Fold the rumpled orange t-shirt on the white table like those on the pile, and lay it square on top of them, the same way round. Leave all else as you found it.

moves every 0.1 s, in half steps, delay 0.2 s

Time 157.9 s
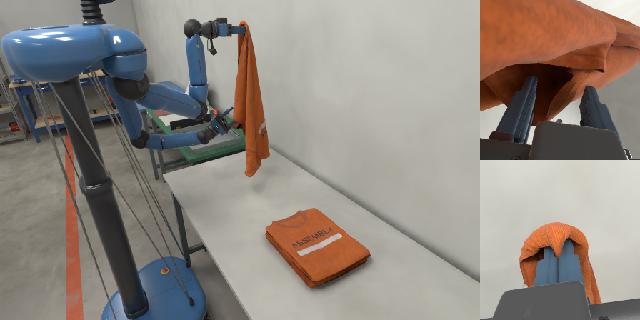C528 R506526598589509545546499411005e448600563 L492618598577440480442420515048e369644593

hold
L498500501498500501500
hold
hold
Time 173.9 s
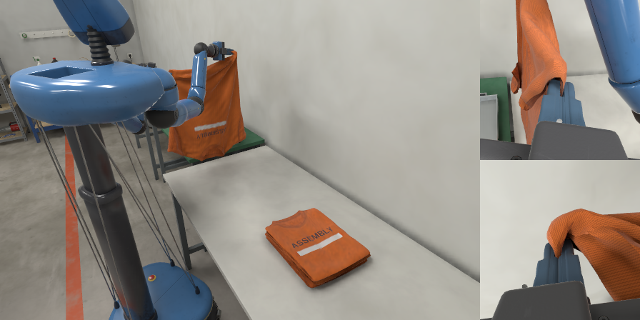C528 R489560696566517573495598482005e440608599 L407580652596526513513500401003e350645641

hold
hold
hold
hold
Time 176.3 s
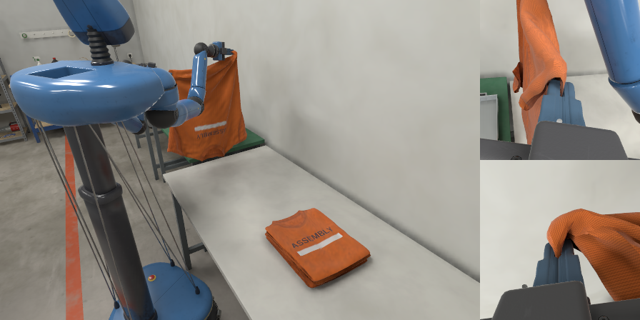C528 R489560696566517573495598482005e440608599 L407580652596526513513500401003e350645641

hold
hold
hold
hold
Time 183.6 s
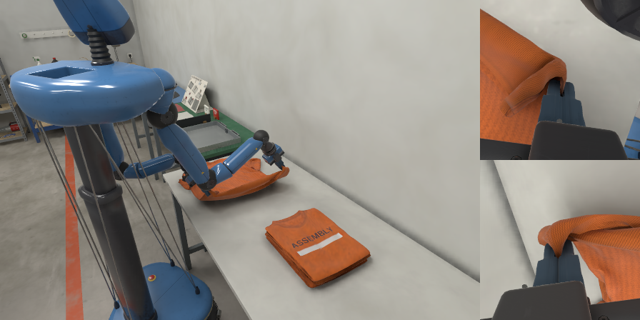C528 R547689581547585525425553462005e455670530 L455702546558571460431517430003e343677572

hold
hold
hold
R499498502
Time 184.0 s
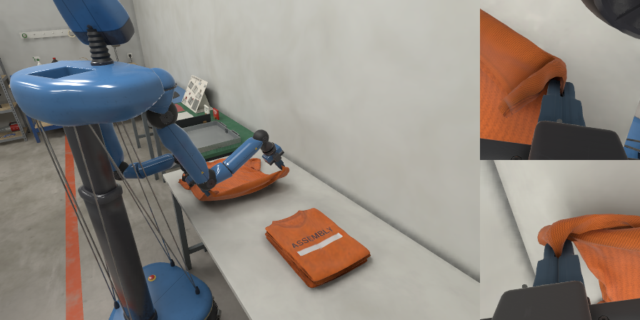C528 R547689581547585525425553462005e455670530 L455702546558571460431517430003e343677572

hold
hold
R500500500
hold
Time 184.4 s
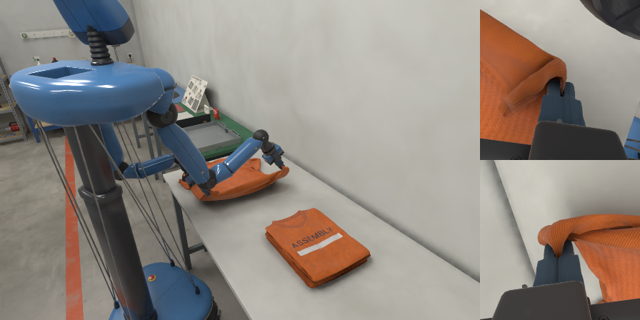C528 R547689582548584525425554462005e455670530 L455702546558571460431517430003e343677572

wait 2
R497500505 L499500502 B500500499
R496500507498498501500 L497500505 B500499497
R493498512 L495498505500498500500 B501499495
R492498517500498500500 L495498505 B501499494
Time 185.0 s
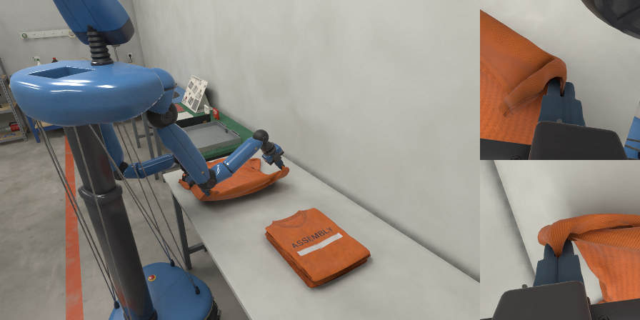C528 R547689582547585524425553462005e455670530 L455702546558571460431517430003e343677572

R491500519500496500500 L494500508500498500500 B501499492
R488500522500496500500 L491500511500496500500 B501498490
R483498528500496500500 L489500513500494500500 B502498488
R482500532500494500500 L490500515500494500500 B502498487
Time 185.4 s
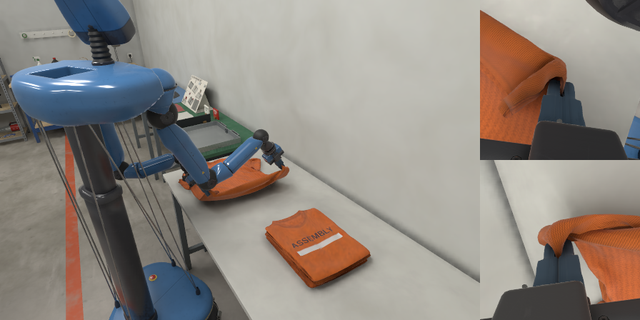C528 R547689582547585524425553461005e456670530 L455702546558571460430517430003e343677573

R483500534500494500500 L490500517500496500500 B502498486
R480500539500494500500 L488500518501494502500 B502497484
R477498542501492502500 L487500518501494502500 B503497483
R477498542501492502500 L485500521500492500500 B503497482
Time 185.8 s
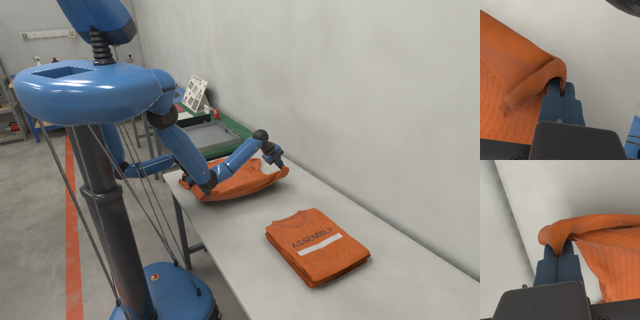C528 R547689582548585524425553461005e456670528 L455702546558571460431517430003e343677574

R476500546500492500500 L486500523500492500500 B503497481
R473500549500492500500 L484500523500492500500 B503496479
R471498552500492500500 L484498523500492500500 B503496478
R471500552500492500500 L484500523500492500500 B503496478
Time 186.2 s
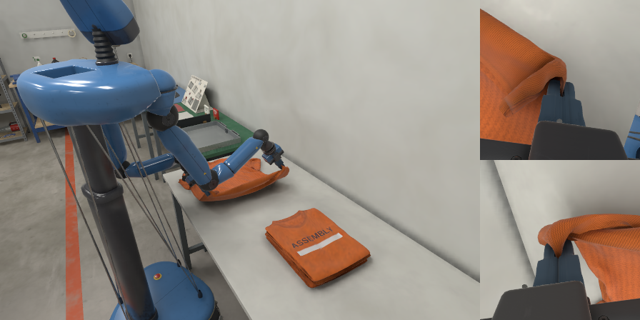C528 R547689582547585524425553461005e457669527 L455702547558571460431517430003e343678576

R472500554500490500500 L482500524500492500500 B503496478
R470498554500490500500 L481500526500490500500 B503496477
R468498557500490500500 L482500526500490500500 B503496476
R468500557501490502500 L482500526500490500500 B503496476
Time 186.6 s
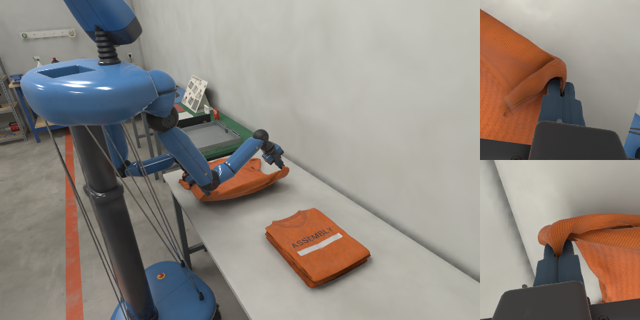C528 R547689582547585524425553461005e458669525 L455702546558571460431517430003e343677578

R468500557502490501500 L481498528500490500500 B503496476
R468498557502490499500 L481498526500492500500 B503496476
R470498556500490500500 L482500526502492499500 B504496477
R470500554500490500500 L482500526502490499500 B504496477
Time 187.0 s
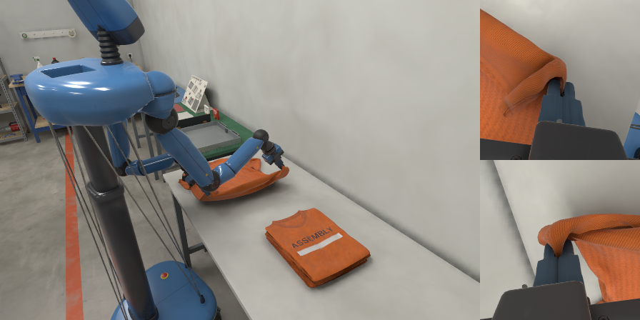C528 R547689582547585525425553462005e459668523 L455702546558571460431517430003e343677581

R470500554500492500500 L482500526500490500500 B503496477
R470500554500492500500 L482500526500492500500 B503496477
R471498552500490500500 L482500524500492500500 B503496478
R473498549500490500500 L484500523500492500500 B503496479
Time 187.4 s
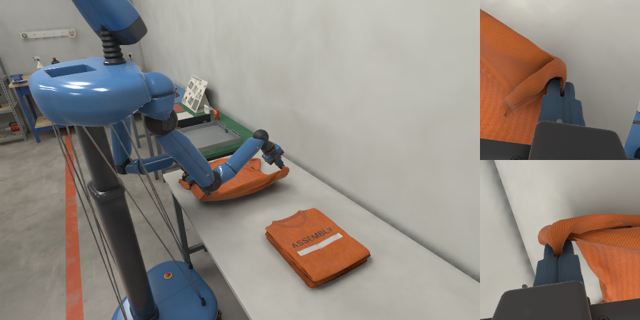C528 R547689582548585524425553462005e460667521 L455702546558571460431517430003e343675583

R474498547501492502500 L486500523500492500500 B502497480
R476500546501492502500 L485500521500492500500 B503497481
R477500544500494500500 L485500519500494500500 B503497482
R478498540500494500500 L487498518500494500500 B502497483
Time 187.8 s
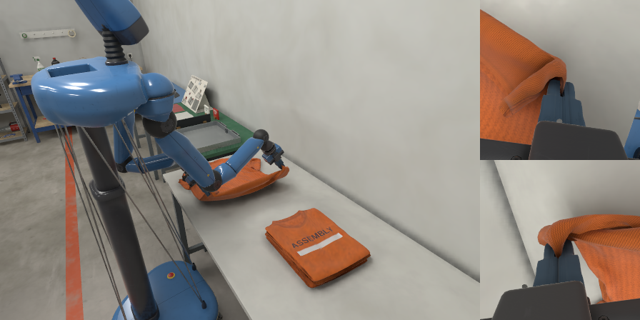C528 R547689582547585524424553461005e461666519 L455702546558571460431517430003e344674585

R479500537500494500500 L488500518500494500500 B502497484
R480498533500494500500 L490500515500494500500 B502497486
R484498530500494500500 L489500513500494500500 B502498488
R486500525500496500500 L491500513 B501498489
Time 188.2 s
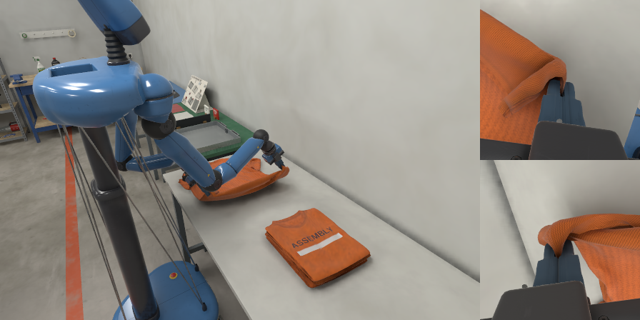C528 R547689582548585524425553462005e462665518 L455702546558571460430517430003e344673587

R488500522500496500500 L493498510500498500500 B501498490
R490500517 L494500508500496500500 B501499492
R493498512500498500500 L495500505 B501499494
R495498512500498500500 L495500505 B501499496
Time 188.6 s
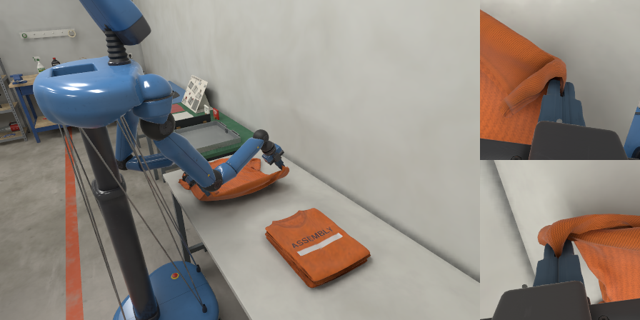C528 R547689582548585524425553462005e462664517 L455702546558571459430517430003e344672588

R496498507 B501500497
hold
hold
hold
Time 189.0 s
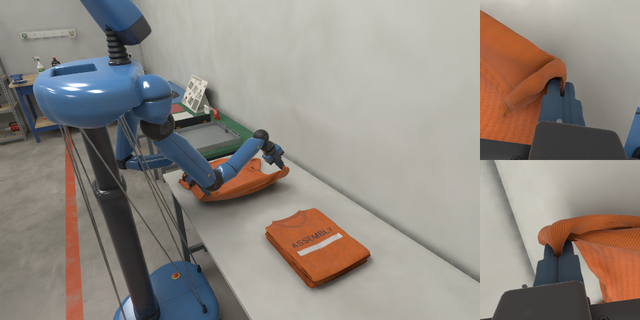C528 R547689582548585524425553462005e462664517 L455702546558571459430517430003e344671588

hold
hold
hold
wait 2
R504510491499500502500 L502508493501502502500
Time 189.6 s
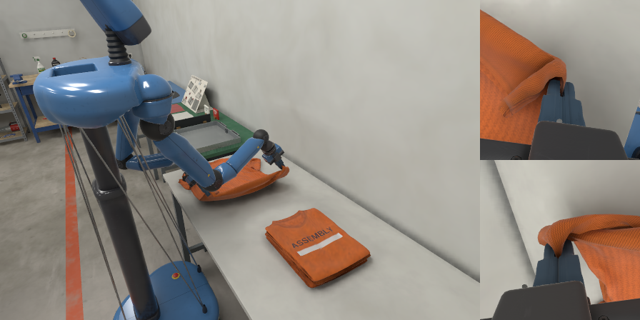C528 R547689582548585524425553462005e462664517 L455702546558571459430517430003e344671588

R510524476 L507516481501504504500
R517538464497500505500 L511524472502506506500
R520550455496500507500 L513530467502508508500
R521554450498500507500 L516534462503508510500
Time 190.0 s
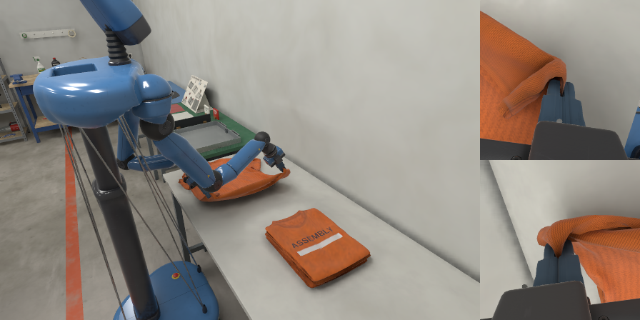C528 R548692579547585523424552461005e462664516 L456705544556572459429516432003e346672589

R523554450497498505500 L516532462505508509500
R524552452495498505500 L515532465504508507500
R522552452496500507500 L514532463502508508500
R522552452496500507500 L516530462503508510500
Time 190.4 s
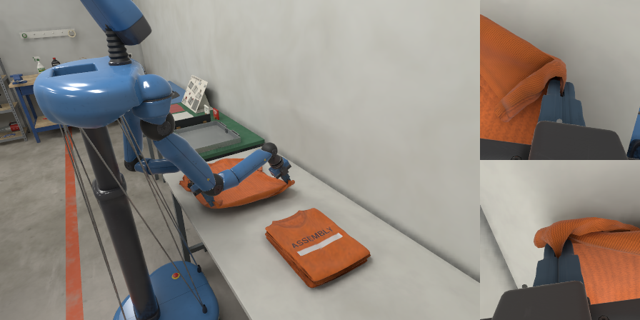C528 R553705568542588522422547459005e463666511 L460712536549577458424513436003e355675588

R524552452496500507500 L516530462503508512500
R524552452496500507500 L514530463504510513500
R524550452496500507500 L515528465506510513500
R518540462497500505500 L512522469505506511500
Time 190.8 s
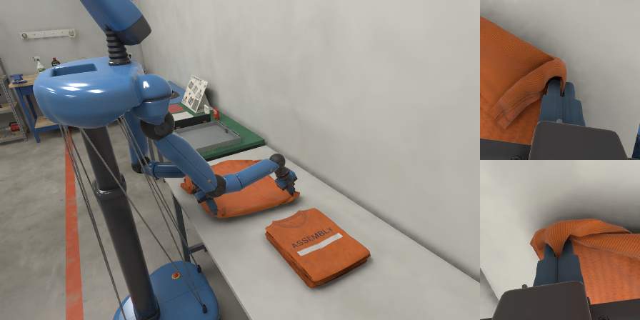C528 R558716557537591519419541458005e466665507 L463720527540581457420509441003e365677586

R511528474497500503500 L508516479502504508500
R506514486 L502508491
L499500498
hold
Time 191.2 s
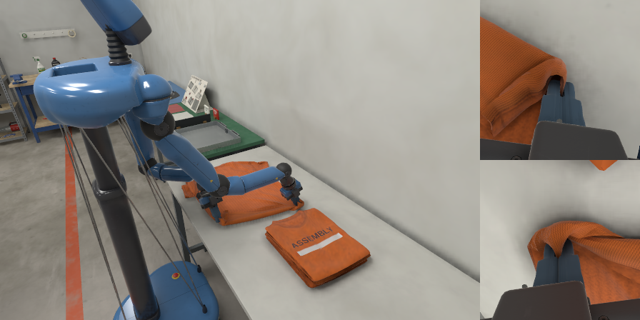C528 R562725550533593517418537457005e470664505 L466724521532585458416505445003e375677582

hold
hold
hold
L500502500
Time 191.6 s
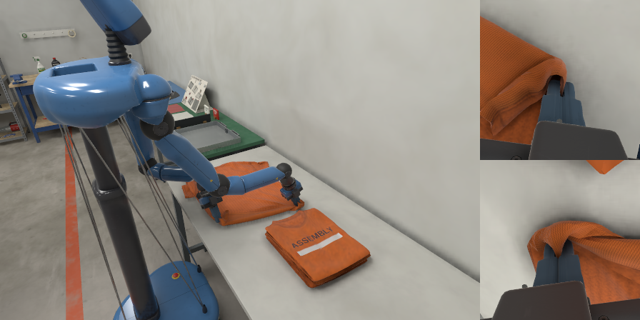C528 R562725550534593517418538457005e470664505 L466724521532585458416505445003e375678581

hold
L500502500
hold
hold
hold
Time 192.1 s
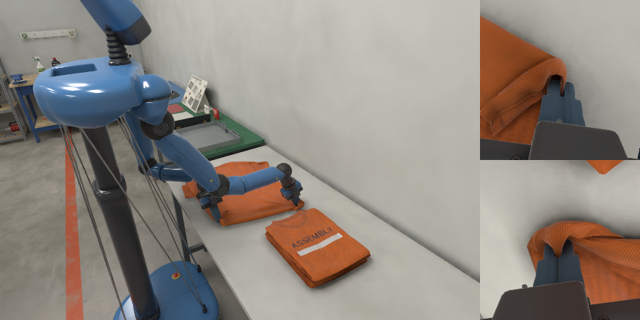C528 R562725550534593517418538457005e470664505 L466724521532585458416505445003e375678581

R503494495501500502500 L498500501500500500530
R510488491
R518482484499500502500
R523482479497500505500
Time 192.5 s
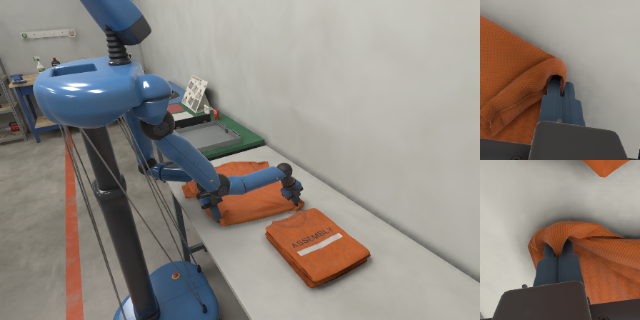C528 R562724549533593517418537457005e470664505 L466724522533585458417505445003e375678582

R526490476
R529498477499502502500
R527512478
R526518480
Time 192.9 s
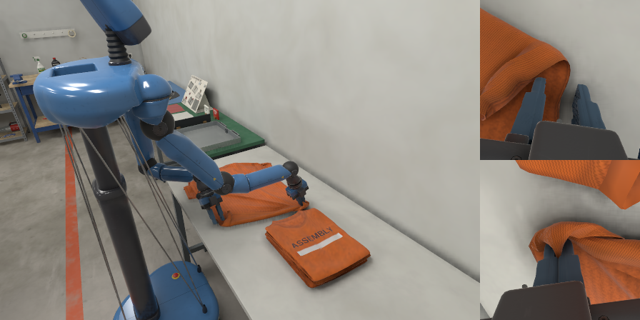C528 R568721544531594516417535457005e475661505 L465724522532585458416505445033e375678582

R516518485
R512514490
R505508496
hold
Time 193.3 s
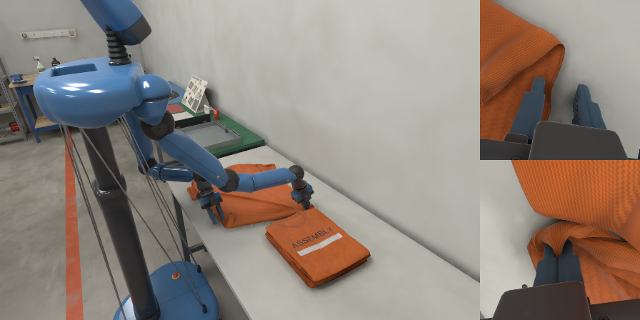C528 R572725541530594516416534457005e480658504 L466724522532585458416505445033e375677582

hold
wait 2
R500502500501498502533
hold
hold
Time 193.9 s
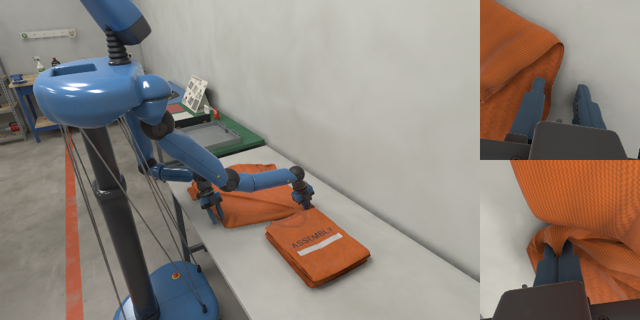C528 R573725540531594516416534457005e481657504 L465724521532585458416505445033e375677582

hold
hold
hold
R495512497
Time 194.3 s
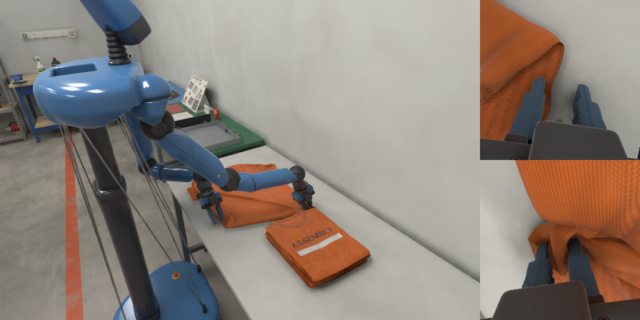C528 R573724540531594516417535457027e481657504 L465724521533585458416505445033e375677582

L502500499
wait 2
R493492496498498501500 L497480505502498501500
R486470496498496501500 L494456508505494505505
R484440496498490499500 L490432515506490507500
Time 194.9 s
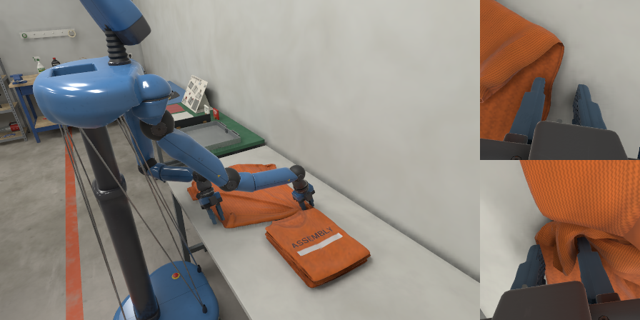C528 R573724540530594516417534457037e481657504 L465724522532585458417505445033e375677582

R480422495495484497500 L485420521509486508506
R478430496491480496500 L487434527507480509500
R478450496486474496503 L493456527504474507500
R480458497484470494500 L498470528502474506500
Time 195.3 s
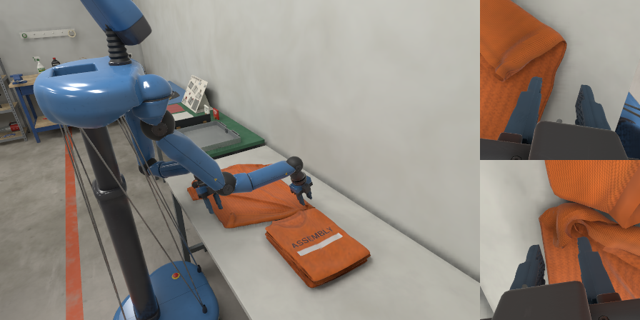C528 R569711539530594516422534448038e477660503 L463709525532588465422504438039e375678581

R480462497484472494500 L499474527502474506500
R479466500484472494500 L500474529502474506500
R477466500486470494500 L502474529502474506503
R477468500486472494500 L505478532502474506500
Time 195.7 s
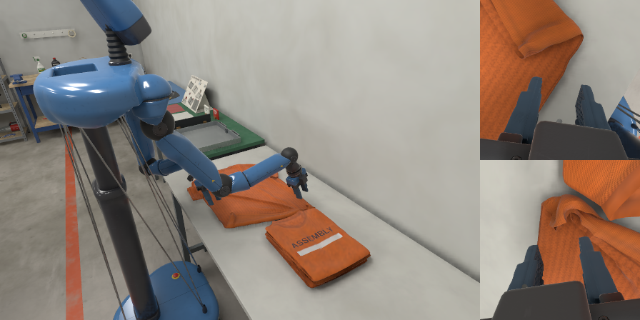C528 R565702539532594511436530429041e473662503 L462702532534590473436501423039e376678581

R480472502484472494500 L507480531502474506505
R480474504484472494503 L511482532504474505500
R479476506484472496500 L514486534504474505500
R479478506484472494500 L514488535502474506500
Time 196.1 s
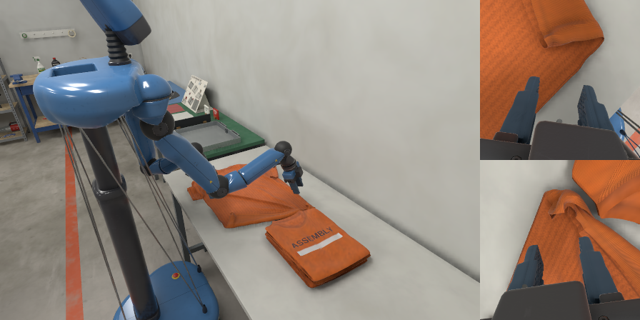C528 R560695539534594507455523413041e470664504 L464697539535592481452500412044e377678580

R479480508486470494500 L516488535502474506500
R477484509486470494500 L519488536502474506500
R478486510486472494503 L521492538501474504503
R478490510484472494500 L526494538501474504500
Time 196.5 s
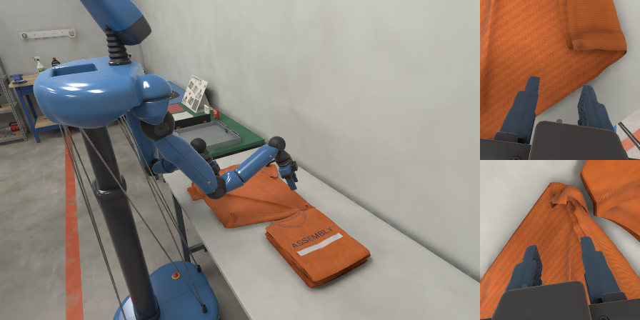C528 R555690541537593504477514404044e467665505 L467694546533594489471500404044e381677579

R481492512484472494500 L528496540502474506500
R484496511488478495500 L524496533504480505500
R488498508493484498500 L517500524503486503500
R492498502496492499500 L510500512500492500500
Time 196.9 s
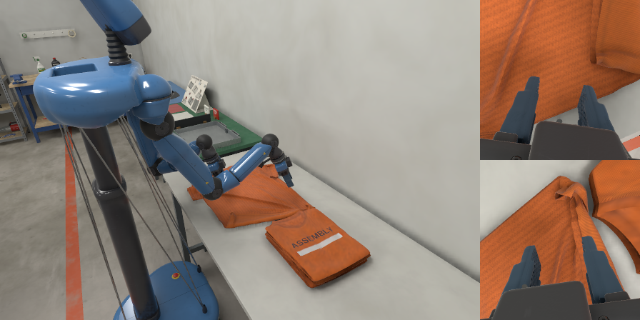C528 R550688543541591502498503400047e463667506 L473693555531595496490500400047e387677577

hold
R500500500
hold
hold
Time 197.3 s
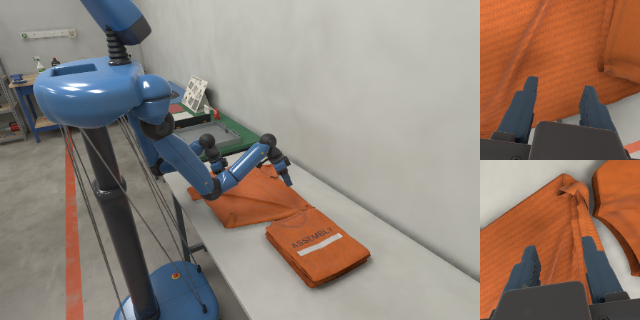C528 R549688544541591501504500400047e462668506 L475693557531595498495500400047e390677577

hold
B500502503
B500507513
B500514527
L497498505500500500500 B501521541
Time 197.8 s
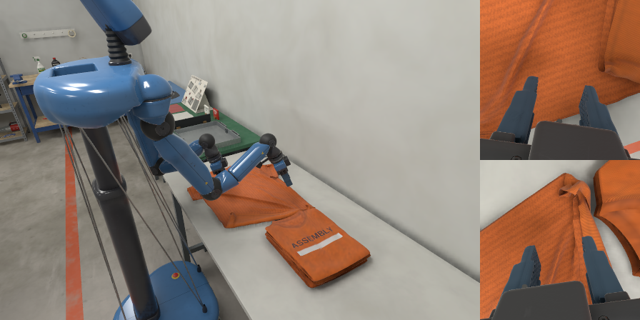C528 R549688545541591502504500400047e462668506 L474693558531595499496500400047e389677577

B501527553
B500532562
B499535568
B499536571
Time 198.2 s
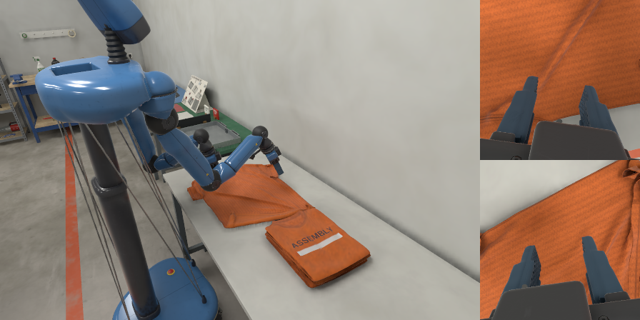C528 R540688577541591508518500402047e460668523 L464693579530595503509500400047e379677585

B499536572
B499534568
B499531562
B500527554
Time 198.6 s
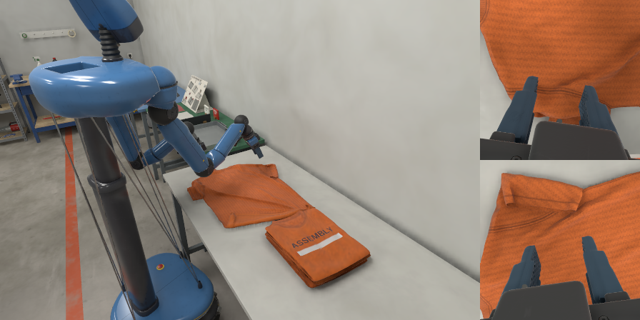C528 R516688623538591516539500408047e450668553 L442693609529595510531500405047e358677596

B501521543
B501515529
B500508515
hold
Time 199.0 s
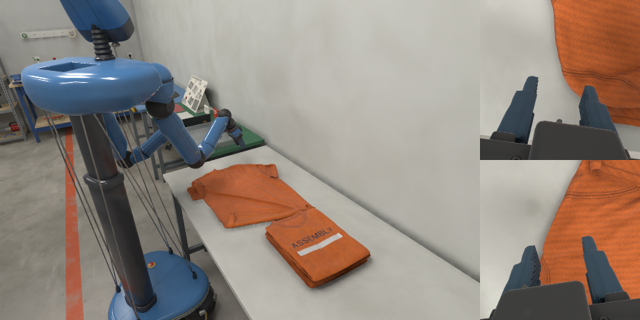C528 R494688652536591521552500415047e438668574 L422693627528595514545500411047e340677601

hold
hold
hold
hold
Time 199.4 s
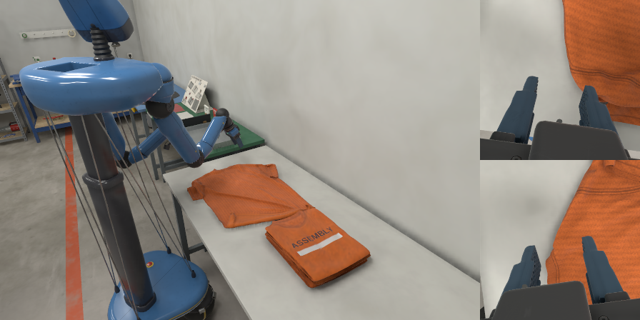C528 R492688654535591522554500416047e436668577 L421693628527595514546500411047e337677602

hold
hold
hold
R504502499 L502500499
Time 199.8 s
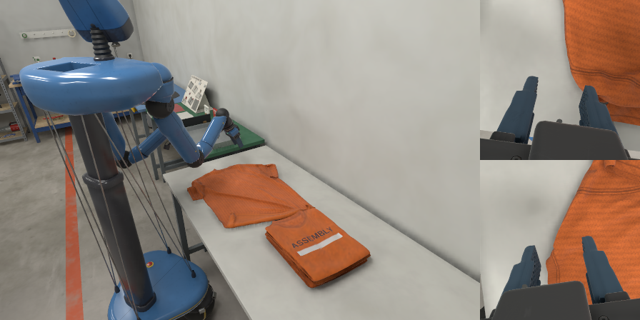C528 R491688654535591522554500416047e436668577 L420693628527595514546500411047e337677602

R513508501500502500500 L510506497499498502500
R523516502500504500500 L518512497
R538530504500506500500 L528522496497496505500
R551542502500508500500 L534532494496492507500
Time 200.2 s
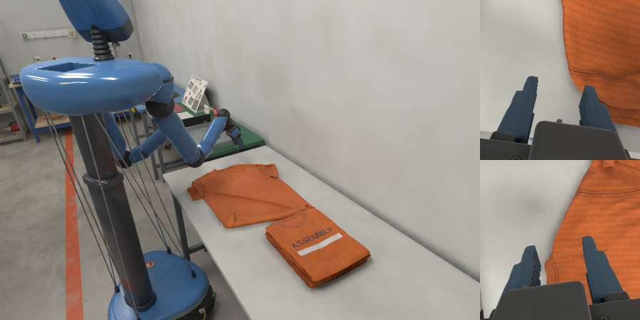C528 R494689654535591522553500415047e436667577 L422694627526596514547500412047e338676602

R553548504502510499500 L535538492494492508500
R549550505502510499500 L531542491494494508500
R540554503499510498500 L526546495494492508500
R537556504499512498500 L522548496494492508500
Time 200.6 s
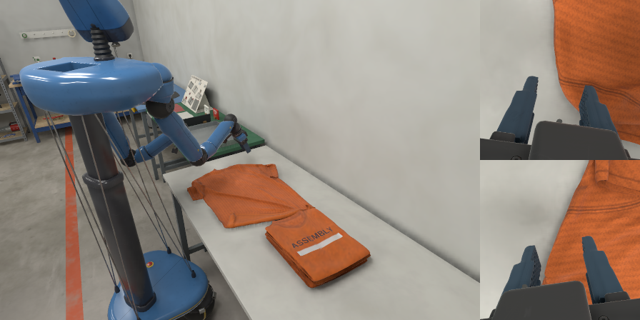C528 R504699655536591520547500412047e440666578 L429702626520597512551500414047e344675603

R531560506502512499500 L513552496494492508500
R526564505502510499500 L507558496496492507500
R520564505 L503562497
R514564504 L500562500
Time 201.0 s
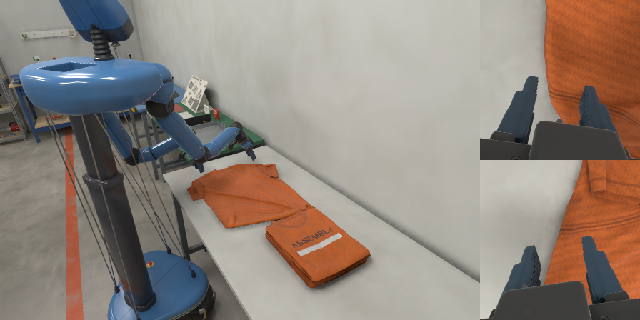C528 R512712656538591517539500408047e443664581 L433713625512599509557500418047e350674604

R507552502 L498552501
R503536503 L500536500
R501518502 L499518498
L499506498498500501500
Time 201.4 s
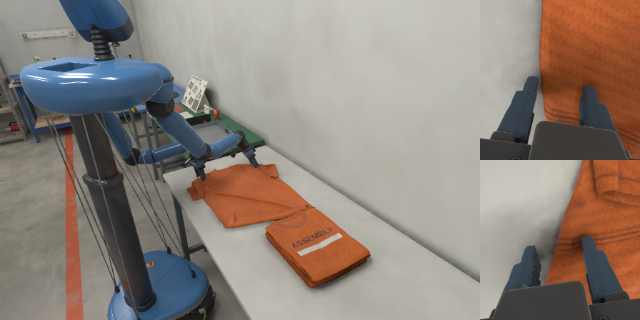C528 R515725657539591516538500407047e446662583 L434726625511599509557501418047e349674604

hold
hold
hold
R498508499501500502489 L499506502502500501490
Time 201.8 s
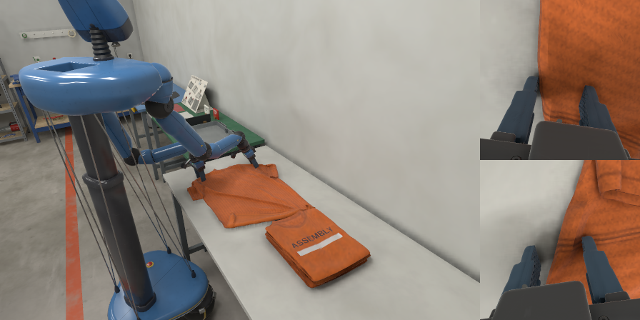C528 R515725657540590516538500408047e446661583 L434726625512599507557499418047e349674604

hold
hold
hold
hold
hold
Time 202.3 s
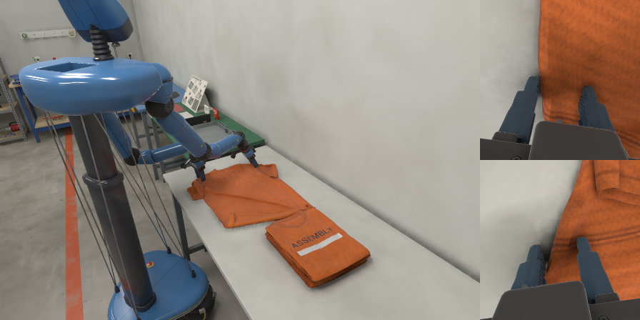C528 R515725657540590516538500408036e446661583 L434726625512599508557500418038e349674604

hold
L499506502501500502497
L499506502501500502490
hold
R498510501501500502491
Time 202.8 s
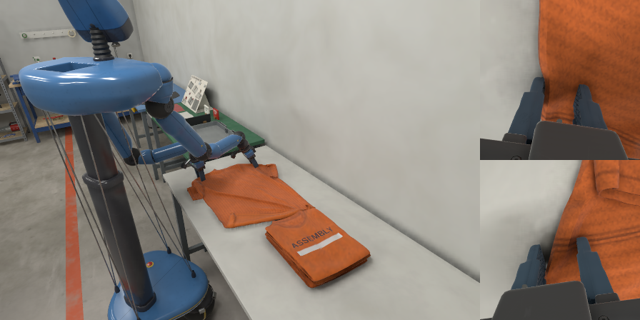C528 R515725657539590516538500408036e446661583 L434726625512599507557499418028e349674604

hold
hold
hold
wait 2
R498508501501500502490 L499506502502500499490
